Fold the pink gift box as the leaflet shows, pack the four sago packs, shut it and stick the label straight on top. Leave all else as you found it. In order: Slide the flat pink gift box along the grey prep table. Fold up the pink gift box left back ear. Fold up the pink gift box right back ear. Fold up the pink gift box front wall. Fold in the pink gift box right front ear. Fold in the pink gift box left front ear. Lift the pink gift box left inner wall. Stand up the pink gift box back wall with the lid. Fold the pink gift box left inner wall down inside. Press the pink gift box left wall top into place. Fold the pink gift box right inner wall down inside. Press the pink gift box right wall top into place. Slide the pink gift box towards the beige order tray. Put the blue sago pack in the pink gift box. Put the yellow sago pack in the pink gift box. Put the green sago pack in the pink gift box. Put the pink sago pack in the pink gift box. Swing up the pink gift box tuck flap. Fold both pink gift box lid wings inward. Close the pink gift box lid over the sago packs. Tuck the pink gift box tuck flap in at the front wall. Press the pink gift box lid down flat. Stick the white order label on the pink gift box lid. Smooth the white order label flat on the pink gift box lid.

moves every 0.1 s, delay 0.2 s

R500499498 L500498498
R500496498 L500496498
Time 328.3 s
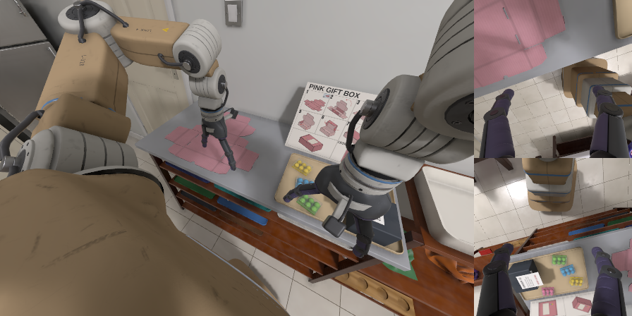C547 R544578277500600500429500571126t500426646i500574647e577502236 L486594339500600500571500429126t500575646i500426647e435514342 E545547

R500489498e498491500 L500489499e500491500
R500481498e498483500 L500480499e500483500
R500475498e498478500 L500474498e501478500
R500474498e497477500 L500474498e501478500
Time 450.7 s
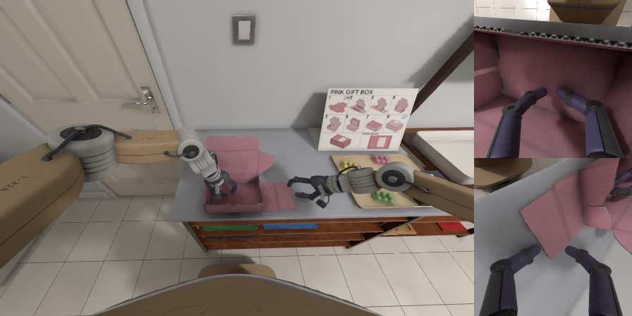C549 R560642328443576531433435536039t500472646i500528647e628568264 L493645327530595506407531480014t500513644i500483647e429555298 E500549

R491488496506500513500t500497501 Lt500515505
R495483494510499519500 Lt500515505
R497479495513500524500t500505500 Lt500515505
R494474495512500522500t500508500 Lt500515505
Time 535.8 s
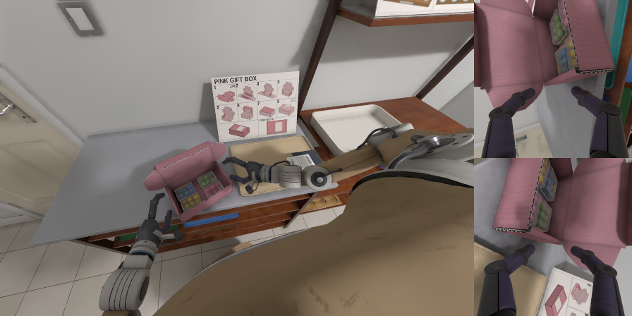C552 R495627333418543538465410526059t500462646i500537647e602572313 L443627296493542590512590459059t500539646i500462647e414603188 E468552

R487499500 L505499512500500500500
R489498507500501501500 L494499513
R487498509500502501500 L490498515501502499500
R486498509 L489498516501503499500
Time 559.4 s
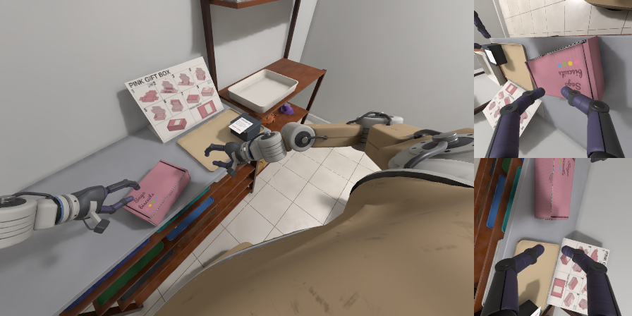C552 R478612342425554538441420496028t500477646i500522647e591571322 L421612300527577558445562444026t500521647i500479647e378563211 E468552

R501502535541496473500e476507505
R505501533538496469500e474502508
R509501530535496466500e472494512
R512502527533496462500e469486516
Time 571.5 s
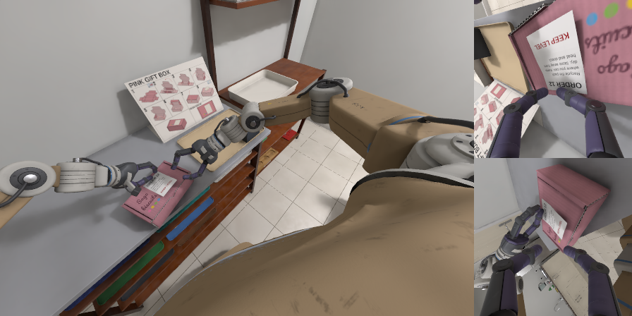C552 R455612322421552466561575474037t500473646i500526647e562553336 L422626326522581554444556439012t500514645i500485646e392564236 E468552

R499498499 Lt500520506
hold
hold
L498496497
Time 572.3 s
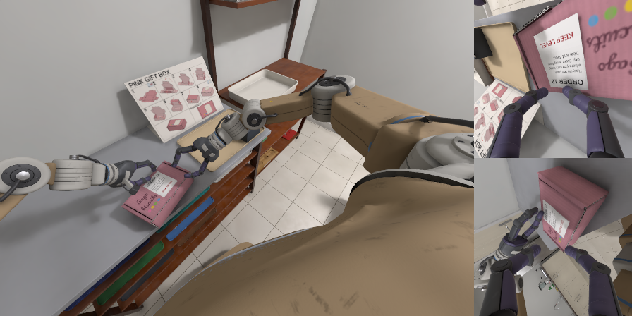C552 R456610322422552466561575474043t500469646i500529647e564552335 L423622324522582554443555439027t500528649i500485646e391563235 E468552

R513488509 L522501487t500498499
R507492505 L514504492t500495499
R502497501 L505507496t500492498
R500499499 L500509498t500493499
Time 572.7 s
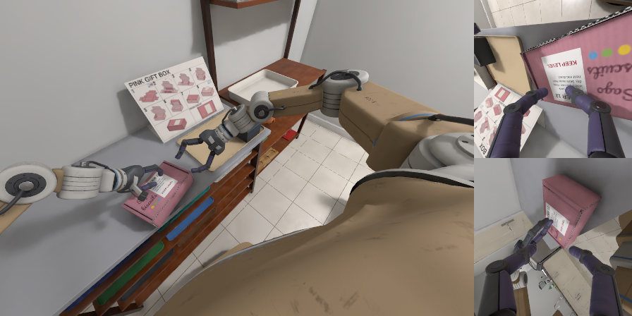C552 R461606327422552466561575474055t500464646i500536647e568549336 L431624320521582553443555439023t500524648i500485646e392566234 E468552

L500510499t500495499
L501507499t500498500
L501503499
L501493499t500505502
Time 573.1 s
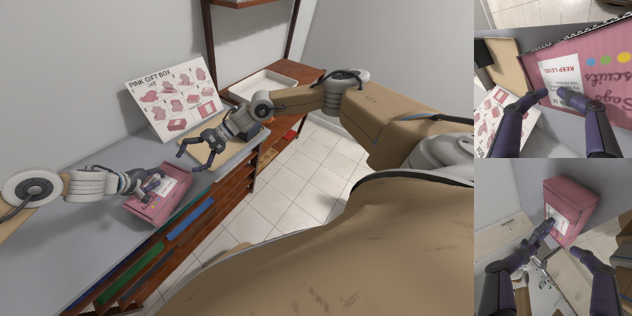C552 R461606327422552466561575474056t500464646i500536647e568549336 L431626320522582553443555439011t500512644i500485646e392568233 E468552

R501498500 L504485498t500506503
R507493506 L517488491t500503501e500495504
R513490510 L528496485t500499500
R510492507 L520503489
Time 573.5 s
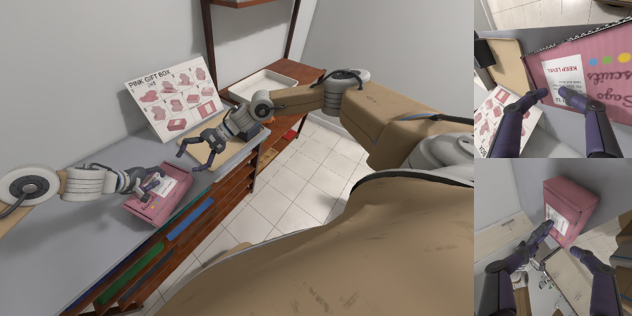C552 R463605329422552466561575474056t500464646i500536647e569548336 L436623317522582553443555439016t500517647i500485646e392566234 E468552

L508507496
L501509499
L499509499
L499505498t500501500
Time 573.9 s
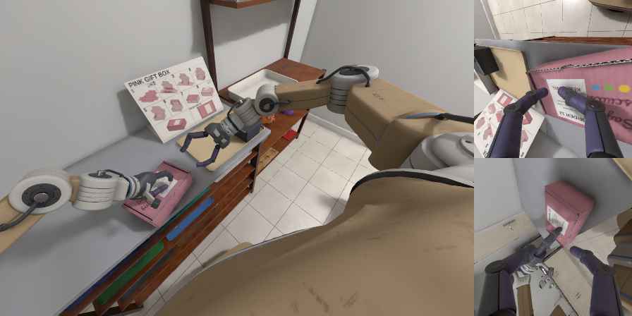C552 R464604330422552466561575474056t500464646i500536647e571547336 L440626316522582553443555439012t500514646i500485646e393569234 E468552

Lt500504501
Lt500506502
Lt500507502
Lt500508503
Lt500509503
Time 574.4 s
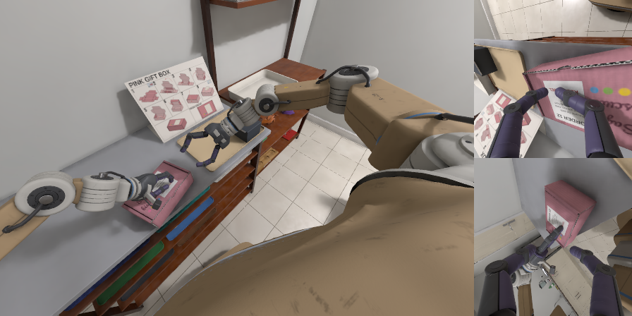C552 R464604330422552466561575474056t500464646i500536647e571547336 L439626316522582554444555439011t500512644i500485646e393569233 E468552

Lt500510503
hold
Lt500511504
R500499498 Lt500511504
Lt500512504
Lt500512504
Lt500513504
hold
L497502500t500514504
L493502503t500514505
L489503507t500515505
L488503509
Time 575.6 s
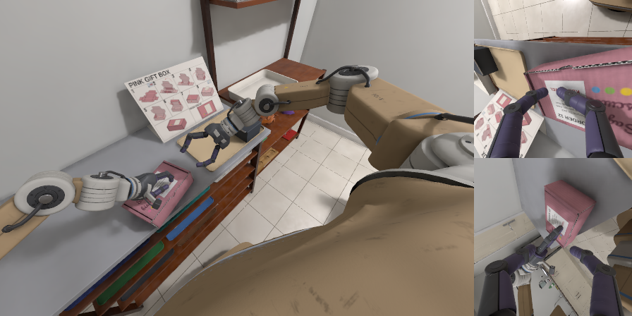C552 R464604330422552466561575474056t500464646i500536647e571547336 L439626317522582553443555439013t500514645i500485646e393569234 E468552

L487503509
L487504508t500516504
L490504506
hold
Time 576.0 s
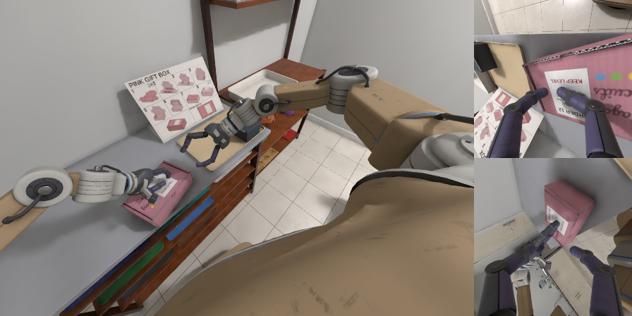C552 R464604330422552466561575474056t500464646i500536647e570547336 L434626321522582553444555439013t500514645i500485646e393567236 E468552

Lt500517505
L497504498
hold
L497499498
L497489498
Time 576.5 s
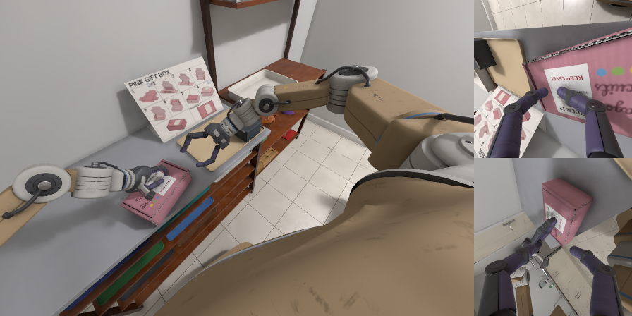C552 R464604330422552466561575474056t500464646i500536647e570547336 L433626322522581553444556439014t500515646i500485646e393567236 E468552

L488480494t500522502i500493500
L471476486
L460474481t500502497i500489500
L457474480t500495497i500491500
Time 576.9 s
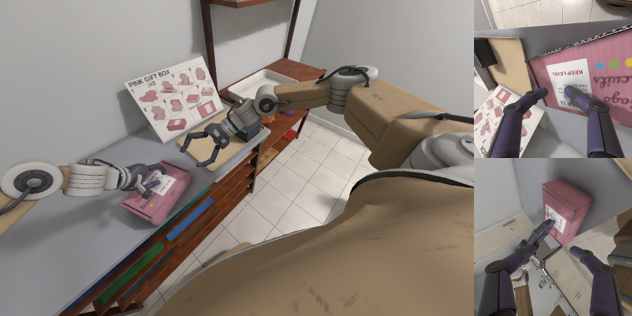C552 R464604330422552466561575474056t500464646i500536647e571547336 L427619319521582553443555439039t500536649i500480646e389563232 E468552

L456475480t500500498i500486500
L455474480
L467481485
L484489493
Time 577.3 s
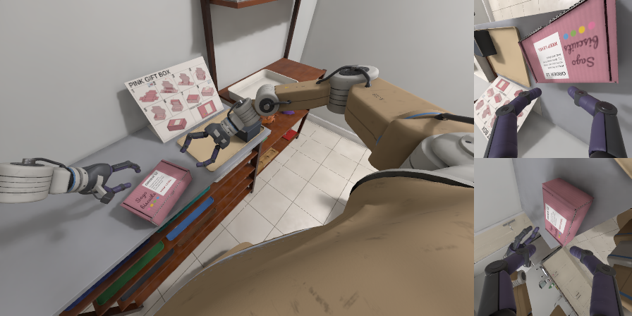C552 R464604330422552466561575474056t500464646i500536647e571547336 L410609312522582554443555439048t500534646i500469647e380556222 E468552

hold
hold
L501499499
hold
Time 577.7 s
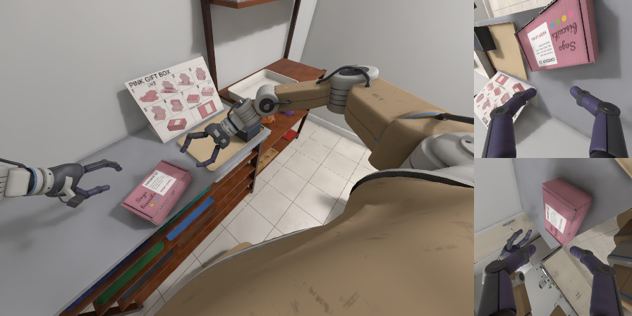C552 R464604330422552466561575474056t500464646i500536647e571547336 L404606310522582553443555439055t500536646i500464646e378554220 E468552

hold
hold
hold
hold
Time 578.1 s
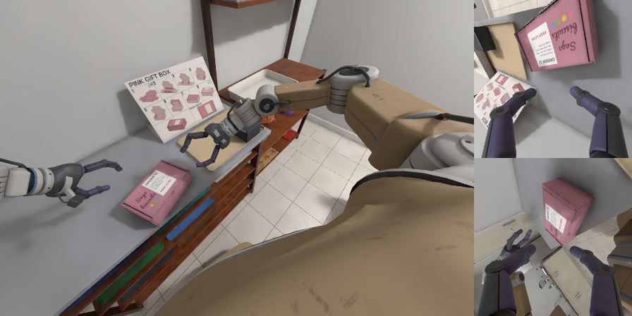C552 R464604330422552466561575474056t500464646i500536647e571547336 L404606310522582553443555439056t500536646i500464646e379554220 E468552

hold
hold
hold
hold
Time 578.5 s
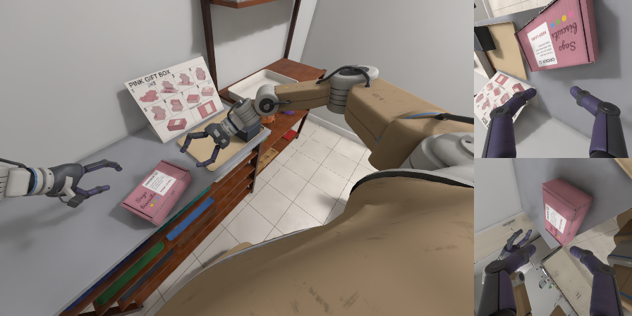C552 R464604330422552466561575474056t500464646i500536647e571547336 L404606310522582553443555439056t500536646i500464646e378554220 E468552

done
